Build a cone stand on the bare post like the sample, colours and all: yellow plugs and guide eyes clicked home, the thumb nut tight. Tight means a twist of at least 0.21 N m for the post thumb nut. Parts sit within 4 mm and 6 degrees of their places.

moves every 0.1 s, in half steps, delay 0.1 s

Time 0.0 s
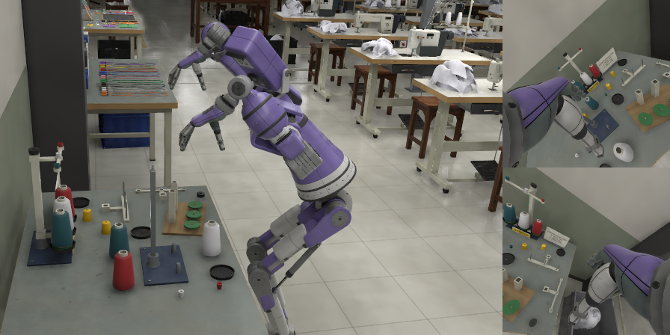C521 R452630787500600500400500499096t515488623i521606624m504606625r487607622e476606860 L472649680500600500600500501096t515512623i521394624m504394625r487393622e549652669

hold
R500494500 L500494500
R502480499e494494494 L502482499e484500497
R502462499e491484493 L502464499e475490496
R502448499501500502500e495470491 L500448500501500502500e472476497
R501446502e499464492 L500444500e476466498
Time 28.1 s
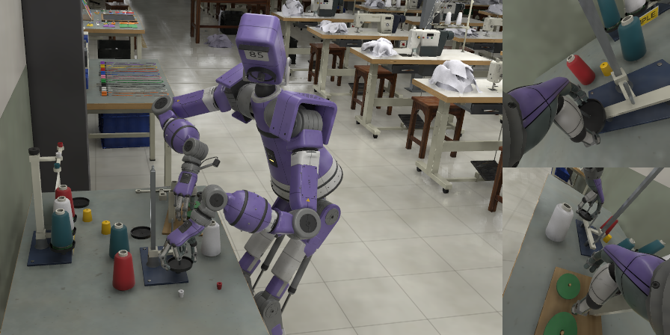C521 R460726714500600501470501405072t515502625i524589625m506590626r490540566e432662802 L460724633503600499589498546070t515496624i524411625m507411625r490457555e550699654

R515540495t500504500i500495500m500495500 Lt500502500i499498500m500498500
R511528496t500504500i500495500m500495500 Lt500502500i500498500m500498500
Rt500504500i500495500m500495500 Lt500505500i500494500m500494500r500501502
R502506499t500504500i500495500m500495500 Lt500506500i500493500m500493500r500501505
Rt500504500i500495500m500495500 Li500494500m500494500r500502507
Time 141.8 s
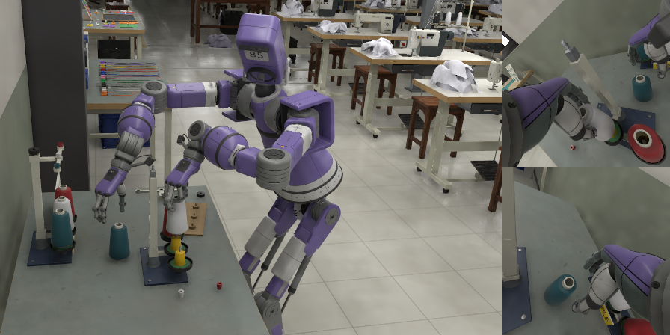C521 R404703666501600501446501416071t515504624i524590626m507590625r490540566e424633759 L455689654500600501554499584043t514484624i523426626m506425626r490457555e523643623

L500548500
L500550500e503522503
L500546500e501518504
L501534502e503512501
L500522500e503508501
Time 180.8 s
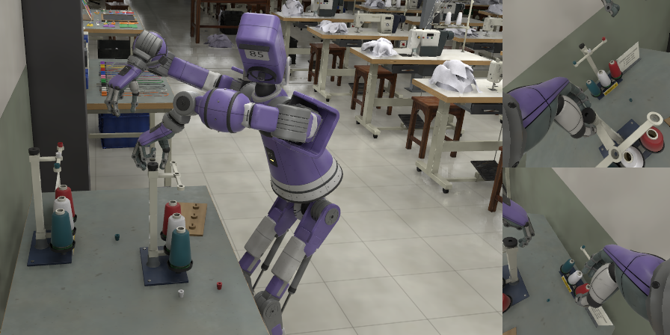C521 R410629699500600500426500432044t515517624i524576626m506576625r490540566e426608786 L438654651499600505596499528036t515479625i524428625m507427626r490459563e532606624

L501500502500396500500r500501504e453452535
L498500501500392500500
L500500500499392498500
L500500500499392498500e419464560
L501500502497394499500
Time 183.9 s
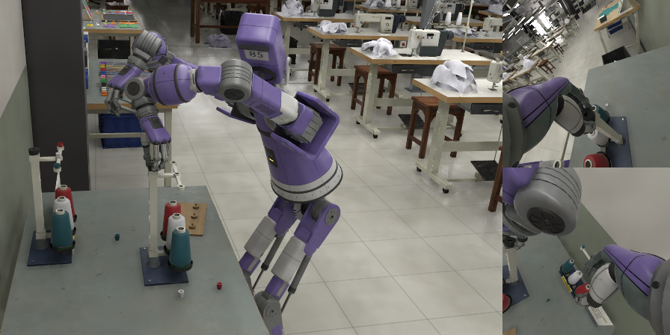C521 R409629699500600500427500432044t515517624i524576626m506576625r490540566e426608786 L438654651495600498450499587024t516473624i523434625m506434625r490459559e499590653

L501500497500608500500t500483495e570504427
L501500497500608500500e576520421
L501498496501608502500t499484495i500506498r500499499
L499498496501608502500
L499498496500610500500r500499499e582532438
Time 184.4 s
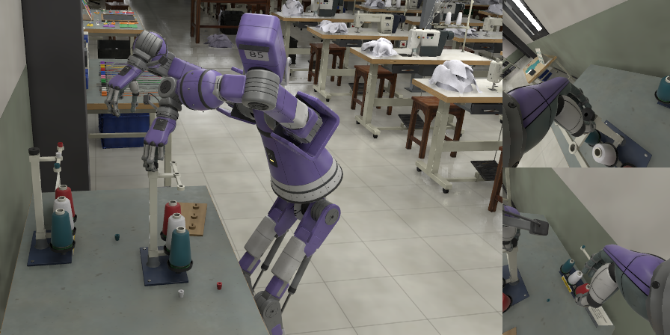C521 R410629699500600500427500432044t515517624i524576626m506576625r490540566e426608786 L438654651496600503541499591024t516473624i523434625m505434625r490458557e518595635

L499500496500610500500r500499499
L499500496503610501500t500483495
L499498496503606501500t500482494e551546463
L499498496501604502500i499506498m501507497
L497498499501600502500t500482494i499507498
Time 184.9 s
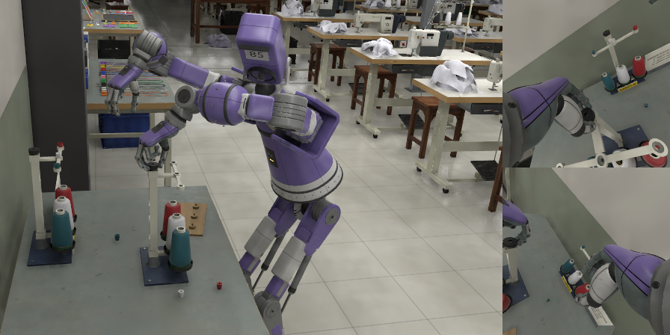C521 R410629699500600500426500432044t515517624i524576626m506576625r490540566e426608786 L438654651501600505598498519024t516473624i524434625m505434625r490457556e532605624

L497498499503602501500t500481494m500508497e488564483
L497498499502602499500t500480494i499509498m500509497
L497498499502606499500t500479494
L496498499503606501500
L496498501503596501500t500481494i498508498
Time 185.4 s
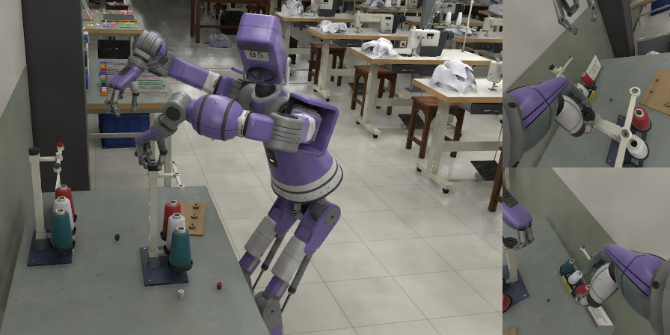C521 R410629699500600500426500432044t515517624i524576626m506576625r490540566e426608786 L438654651505600502570498429023t516472624i524434625m507434625r490457556e522618623

L498498501503578501500t499483495i498507498m499508497e430510529
L499498503500548500500t499484495i499506498m499507497
Lt499485496
Lt499486496m500506498
L498498501t499485496
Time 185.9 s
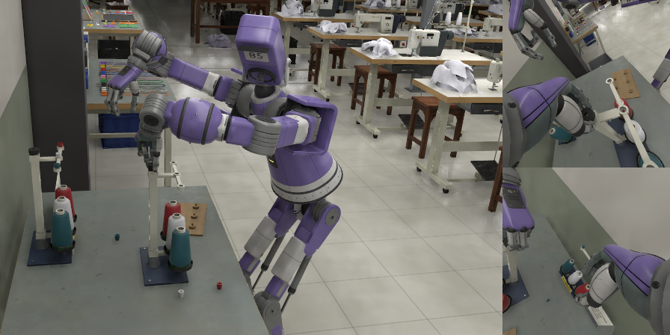C521 R410629699500600500426500432044t515517624i524576626m506576625r490540566e426608786 L438654651505600501540499408024t515473624i524434625m506434625r490457556e513620627

Lt499490497i499504499m500504498
L498498501500496500500t500498500i500501500m500501500
L498498501500480500500t500501500i500499500m500499500
L500498500500444500500t500501500i500498500m500498500
L502500499500412500500t500501500i500497500m500498500e572484471
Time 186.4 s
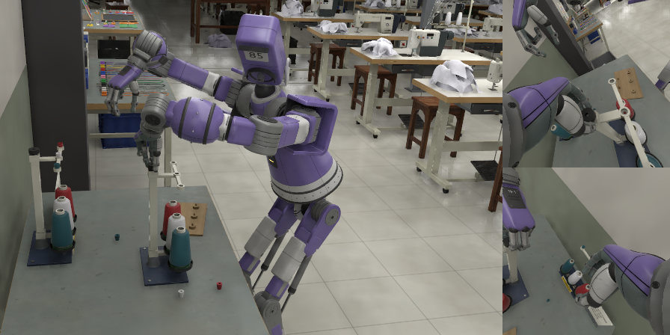C521 R409629699500600500426500432044t515517624i524576626m506576625r490540566e426608786 L438654651505600502562498422028t515475624i524432625m506432625r490457556e517619625

L502500499500396500500t500501500i500497500m500497500
L502498499501396502500t500503500i500497500m500497500e565464486
L500502500501394502500t500503500r500501502
L500500500501398502500m500498500r500502506e530448507
L503500501501398502500r500502508
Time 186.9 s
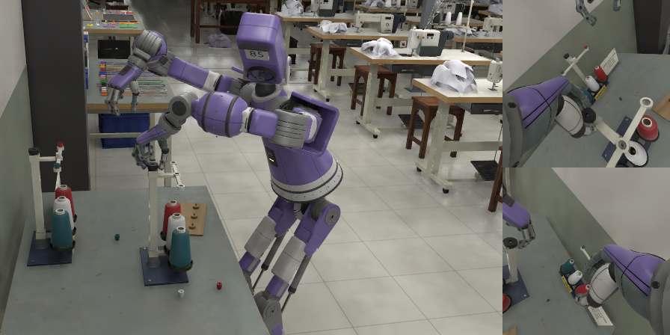C521 R410629699500600500426500432044t515517624i524576626m506576625r490540566e426608786 L438654651502600505600498492034t515478624i524429625m506429625r490458558e532610622

L503498501501396502500i500499500r500502506
L501500502500394500500r500501505
L498500501500392500500e444454539
L497500499500394500500
L500500500499394498500e422460557
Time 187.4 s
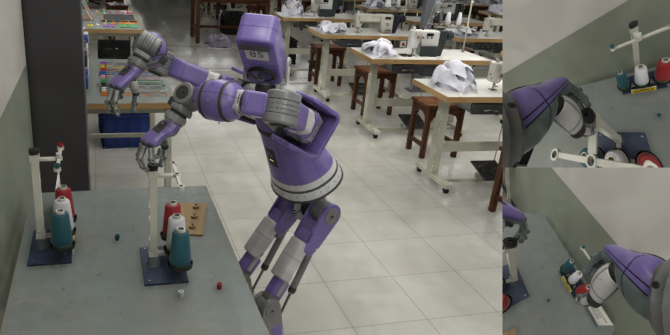C521 R409629699500600500426500432044t515517624i524576626m506576625r490540566e426608786 L438654651496600505559499581035t515478624i524428625m506428625r490460566e522599630

L500500500499392498500
L500500500497390499500
L501502502499390498500e417496565
L501500502499394496500
L501500504501392496500e431500569
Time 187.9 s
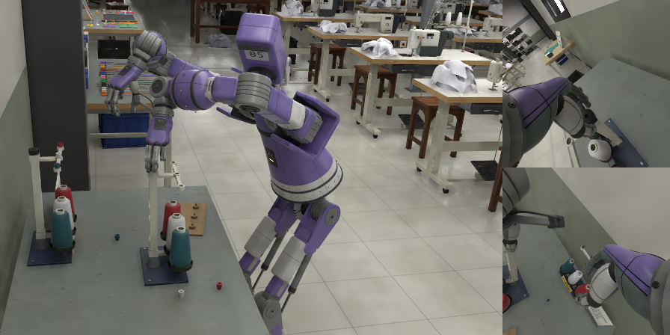C521 R409629699500600500426500432044t515517624i524576626m506576625r490540566e426608786 L438654650494600500477499597035t515478624i524428625m506428625r490460566e503595645

L501502504501394497500
L499500503500392500500e441520556
L500504500499396498500e448522556
L500500500499402498500e455510564
L501498502500418500500e465502559
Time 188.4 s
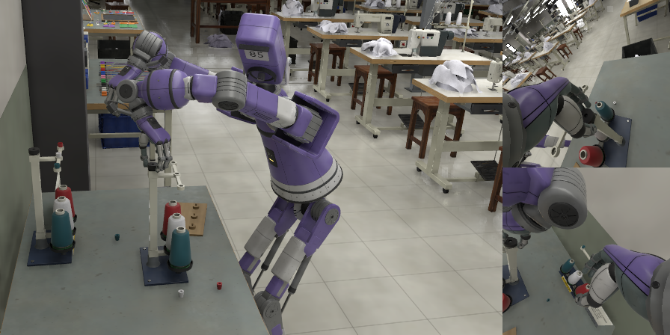C521 R409629699500600500426500432044t515517624i524576626m506576625r490540566e426608786 L438655651498600496409499541035t515478624i524428625m506428625r490460566e489599660

L499498503498452501500
L498498501500484500500e490500520
hold
hold
L500500500500500500500
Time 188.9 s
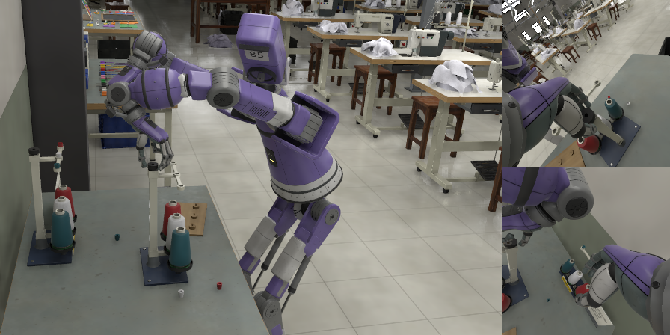C521 R410629699500600500426500432044t515517624i524576626m506576625r490540566e426608786 L438654651498600495402499520035t515478624i524428625m506428625r490460566e486599666

Lt500497500i500501501m500502501
Lt500495500i500503501m500504501
Lt500495500i500504500m500505500
Lt500495500i500506500m500505500
Lt500493498i499504499m500504498
Lt501483495i499508498m500508497r500500497
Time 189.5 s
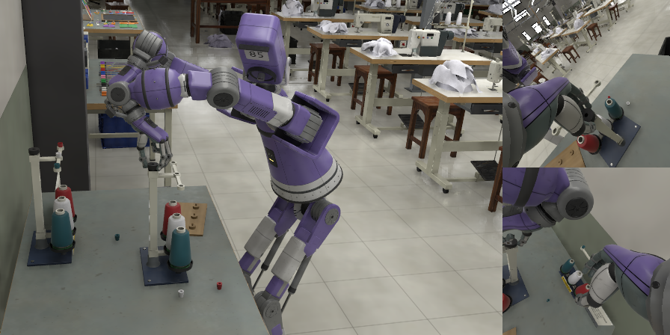C521 R409629699500600500426500432044t515517624i524576626m506576625r490540566e426608786 L438654651498600495402499520025t515473624i523434625m506433625r490460566e486599666

L502500499500508500500t502475491i498511496m500511495
L502500499500542500500t501484495i499506498m500507497r500500497e519480483
L502500499500580500500r500500497
L502498499500604500500t500483495i500506498m500508497e551458457
L504498499500610500500t501480494i499508498m499509497r500500497e558468442
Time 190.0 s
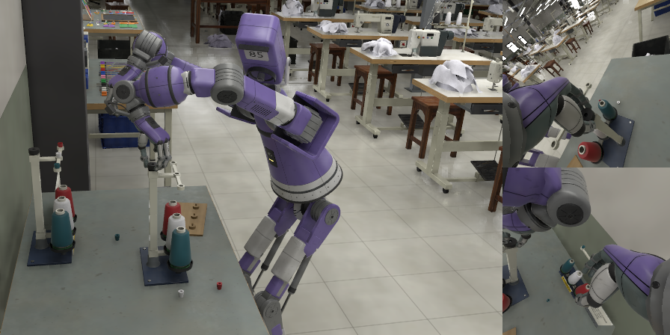C521 R409629699500600500427500432044t515517624i524576626m506576625r490540566e426608786 L438654651496600496421499562023t516472624i523435625m506434625r490460561e492593661

L502500499500608500500t500478493m499510497r500499497e562484430
L501498497500608500500
L501498497501610502500t500479493m500509497r500499498
L501500497500608500500t500480494r500499498e575510423
L501500497500608500500t499481494i500507498m500508497
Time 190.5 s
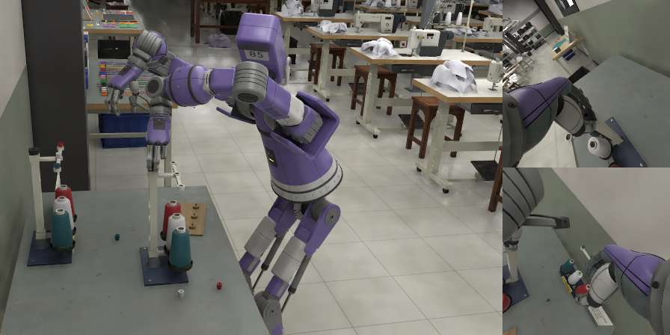C521 R410629699500600500426500432044t515517624i524576626m506576625r490540566e426608786 L438654651495600501515500599023t517472624i523435625m506434625r490458557e508591644

L501498497502608499500t499483495i500506498m500507497r500499499
L501498497502606499500t498484495r500499499
L501500497501608502500i499505498
L499500498501608502500t498485496i499505499e573546447
L499498496503608501500
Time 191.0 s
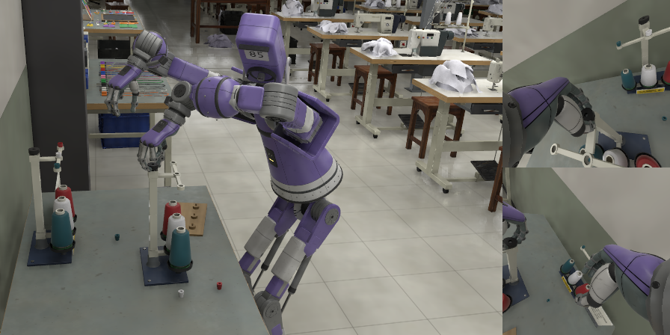C521 R410629699500600500427500432044t515517624i524576626m506576625r490540566e426608786 L438654651498600504584499554023t516472624i523434624m506434625r490457556e527600628

L499498496502606499500t499483495i499507499m500508497
L499498496503598501500
L497498497501598502500t499482495i499508498m500510497
L497500497501600502500t499483495m500509497
L497500497502604499500t498484495i499507498
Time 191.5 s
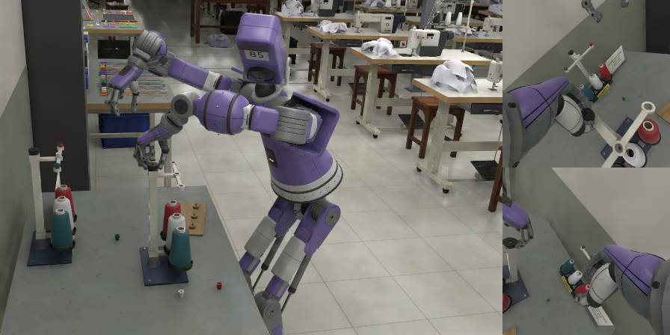C521 R410629699500600500426500432044t515517624i524576626m506576625r490540566e426608786 L438654651503600503591499458023t516472624i524435625m506434625r490457556e530613622

L497500499502606499500t498486496i499506498m500507497
L497500499502600499500t498487497i500505499m500507498
L497498499502588499500
L498498501502562499500
L498500501502528499500t498489497i499504499m500506498
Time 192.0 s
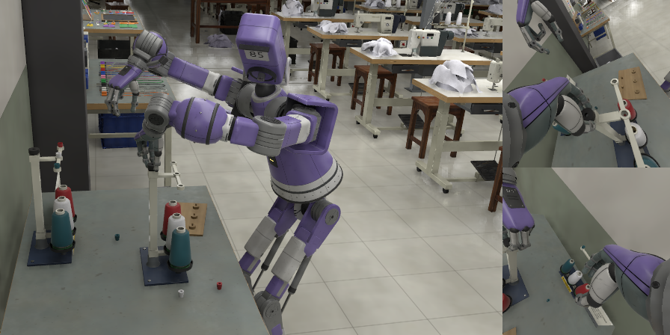C521 R409629699500600500426500432044t515517624i524576626m506576625r490540566e426608786 L438654651505600501541499409023t516473624i524435625m506434625r490457556e514620627

Lt497490497i499503499m500505498
Lt497492498i499502500m500504499
Lt497493498
L498500501500498500500t499497500i500501500m500502500
L498500501500494500500t501500500i500500499m500500499
L499500498500464500500t500501500i500499500m500499500e531488485
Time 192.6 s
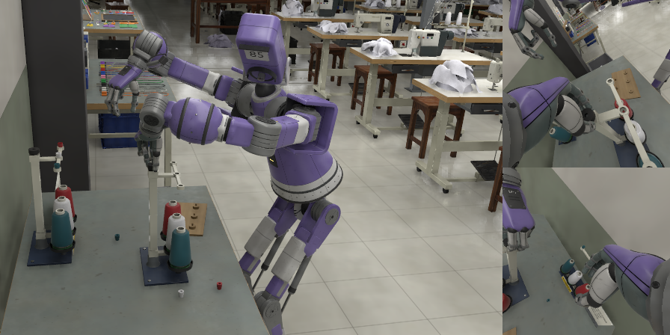C521 R410629699500600500426500432044t515517624i524576626m506576625r490540566e426608786 L438654651505600501542499409025t516474625i524434625m506433626r490457556e514620627

L499500498499426498500i500498500m500498500
L501500497500402500500t500501499i500497500m500497500
L502500499501394502500t500503500i500496500m500496500
L502500499503394501500t500504500i500495500m500496500r500502504e558462490
L501498502503394501500i500497500r500503506
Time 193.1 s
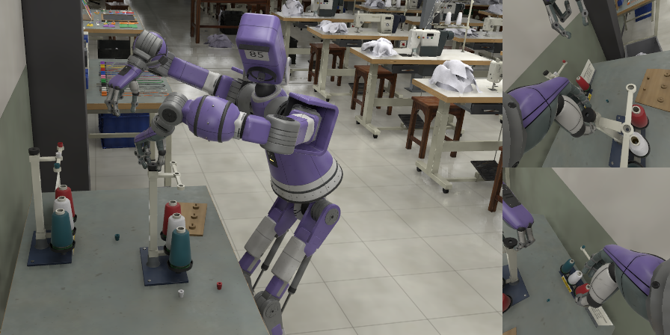C521 R410629699500600500427500432044t515517624i524576626m506576625r490540566e426608786 L438654651503600503590498457032t516476624i524430625m506429625r490457556e530614622

L501500502501396502500r500502508
L501498502501398502500e496448518
L500500500500396500500r500500504
L500500500500396500500
L501502502499392498500e435456544
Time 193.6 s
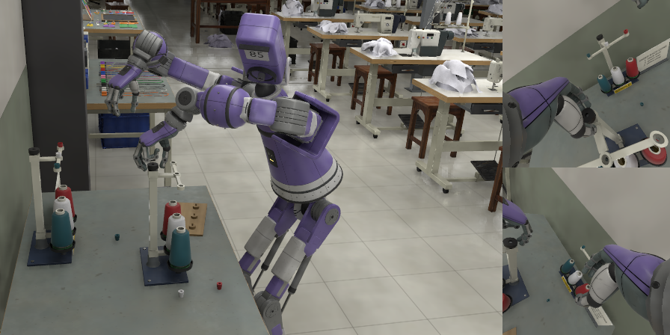C521 R410629699500600500426500432044t515517624i524576626m506576625r490540566e426608786 L438654651499600506589499545036t515479625i524428625m506427626r490460565e528602627

L500498500499392498500r500500501
L500500500497392499500
L499500503497390499500e416476563
L501502502499392498500
L501500502499392498500e422498563
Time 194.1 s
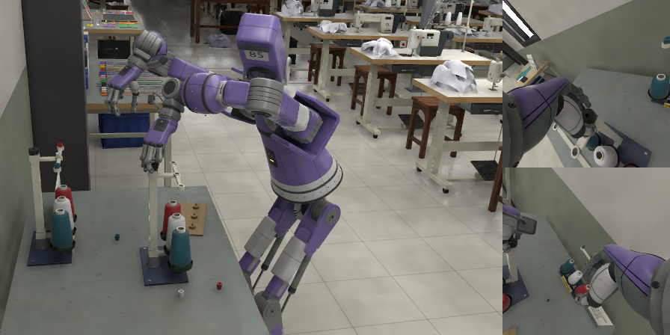C521 R410629699500600500426500432044t515517624i524576626m506576625r490540566e426608786 L438654651494600502515499599036t515479625i524428625m506427626r490460566e508595641

L501502504499394498500e431500564
L499500504499394498500e431504569
L499500503499392498500
L499500503502394499500e446526551
L500504500502398499500e453514559
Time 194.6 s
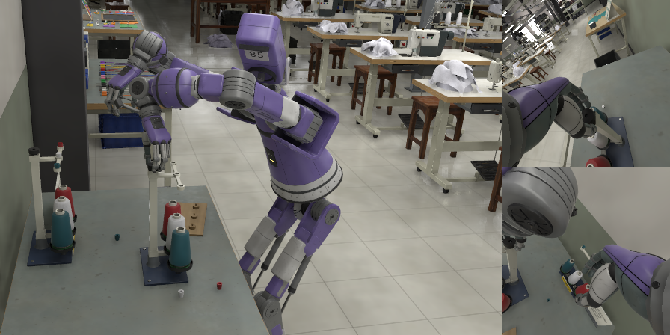C521 R409629699500600500426500432044t515517624i524576626m506576625r490540566e426608786 L438654651496600497422499563036t515479625i524428625m506427626r490460566e492598655

L500500500499408498500e462504566
L501498502498434501500e471500550
hold
L500500500500492500500
hold
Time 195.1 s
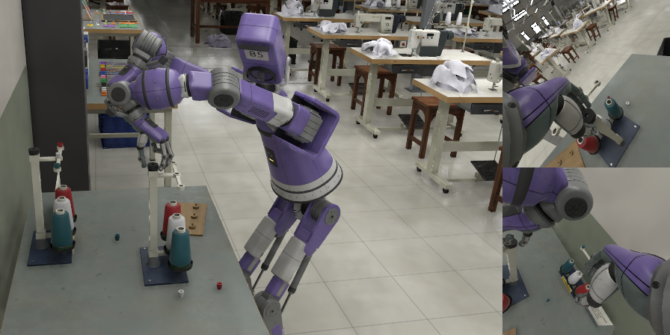C521 R409629699500600500426500432044t515517624i524576626m506576625r490540566e426608786 L438654651498600495402499520036t515479625i524428625m506427626r490460566e486599665

hold
hold
Lt500495500i500505500m500506500
R500500500
Lt500495500i500505500m500506500
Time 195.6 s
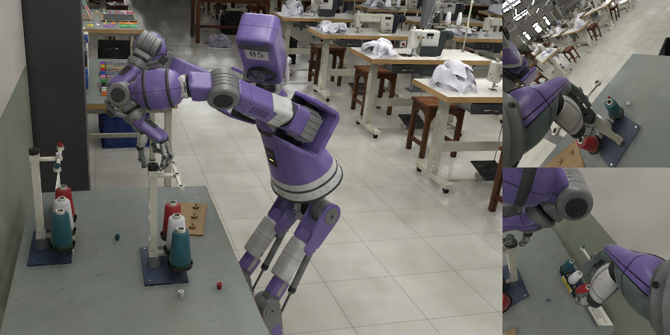C521 R410629699500600500426500432044t515517624i524576626m506576625r490540566e426608786 L438654651498600495402499520032t515477625i524430625m506430626r490460566e486599665

Lt500497499i500502499m500502499
Lt501486496i499506498m500506497r500500498
Lt502476492i498510497m500511495r500500497
L500500500500524500500t502473491i498512497m500513495
L502498499500564500500t502476492i499510497r500500497
L502498499500594500500t501483495i499508498m500509497r500500497e546456467
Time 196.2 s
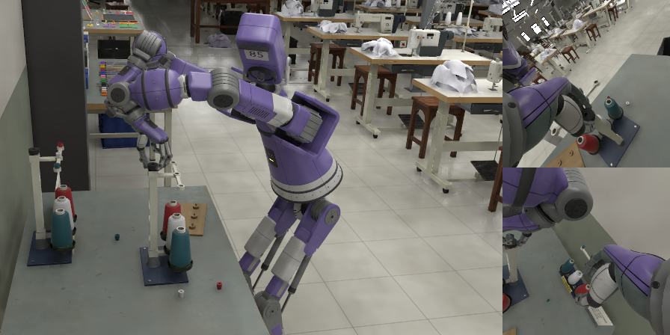C521 R409629699500600500426500432044t515517624i524576626m506576625r490540566e426608786 L438655651498600495405499530023t516472624i523435625m506434625r490460563e488596664

L502498499502608499500e554466447
L501498497502608499500t500481494m499509497r500500497e559476437
L501498497501608502500
L501500497501606502500r500499497
L501500497500608500500t499482495i499507498m500508497e570504427
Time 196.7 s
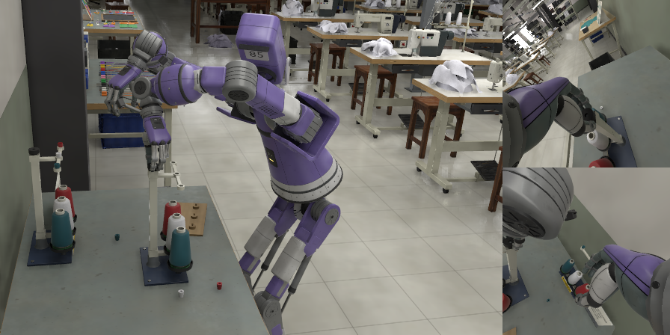C521 R409629699500600500427500432044t515517624i524576626m506576625r490540566e426608786 L438654651495600499468499595023t517472624i523435625m506434625r490460559e503589650

L499500498500608500500t499484495r500499498e572532414
L499500498500604500500i499506498m500507497r500499498
L501498497502606499500t499485496r500499499
L501498497502608499500r500499499
L499500498503608501500t498484495i500507498m500508497r500499499e578542443
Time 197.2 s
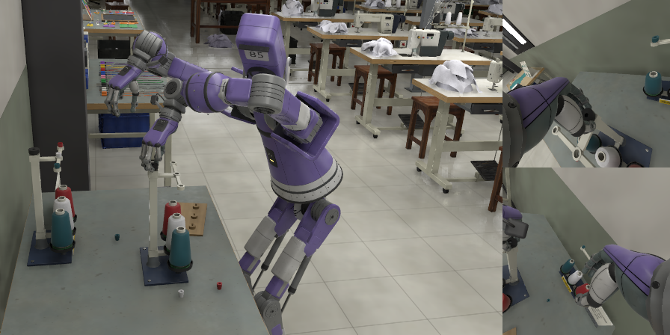C521 R409629699500600500426500432044t515517624i524576626m506576625r490540566e426608786 L438654651497600503559499581023t516472624i523434625m506434625r490458556e522597631

L499500498503608501500
L499500498503604501500
L499500498502600499500
L499498498502600499500
L497498499502596499500t499483495i498507498m500509496
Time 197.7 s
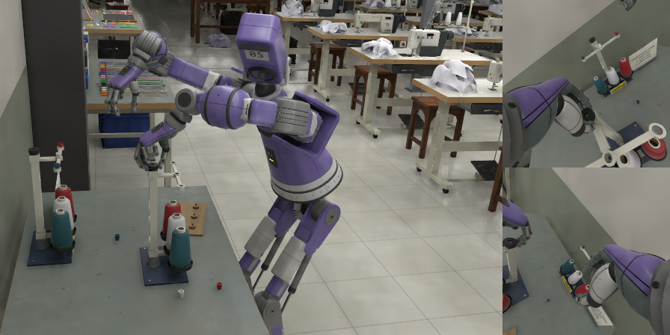C521 R409629699500600500426500432044t515517624i524576626m506576625r490540566e426608786 L438655651501600504600498501023t516472624i524435624m506433625r490457555e532609623

L497500499503598501500
L497500499504602499500
L497498499504604499500
L497498499504596499500i499508498m500510497
L499498503502580499500t498482495i499509498
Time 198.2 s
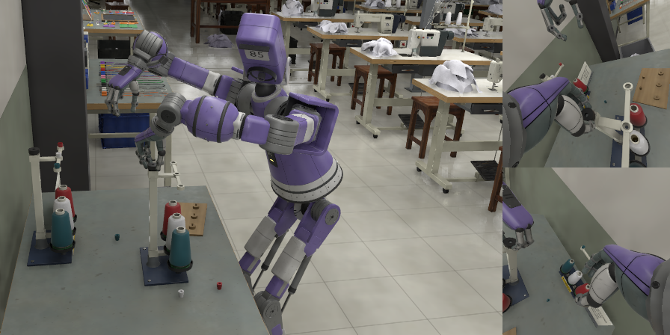C521 R409629699500600500426500432044t515517624i524576626m506576625r490540566e426608786 L438655651504600502558499418023t517472624i524434625m506434625r490457555e519620625

L499498503502546499500t497482494
L499498503501518497500
Lt497484495i499507498m500508497
Lt497485496i499506499m500507498
Lt498490497i499504499m500505498
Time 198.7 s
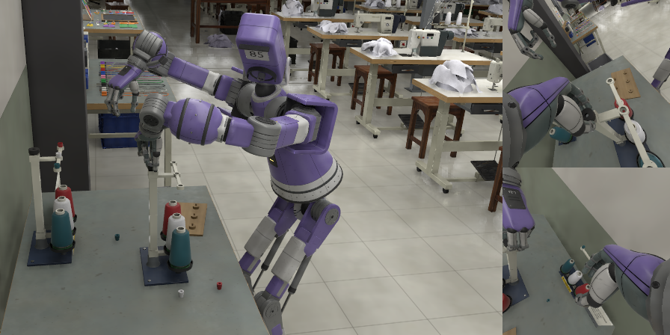C521 R410629699500600500427500432044t515517624i524576626m506576625r490540566e426608786 L438654651505600501540499408023t516472624i524435625m506434625r490457555e513621627

L500500500500496500500t500497500i500501500m500501500
L500500500500484500500t501500500i500499500m500499500
L499500498500448500500t500501500i500498500e543488479
L499500498500414500500t500501500i500498500m500498500
L502500499500396500500t500501500i500498500m500498500
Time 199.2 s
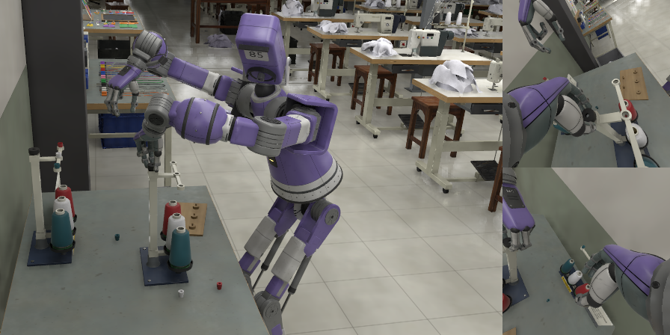C521 R409629699500600500426500432044t515517624i524576626m506576625r490540566e426609786 L438655651504600502574498433028t516475625i524432625m506432625r490457555e521619624

L502498499500394500500t500504500i500496500m500496500e569464485
L501500502501396502500i500497500
L501500502501398502500r500501503
L501502502501396502500i500499500r500502506e508454512
L500498500501398502500r500502508
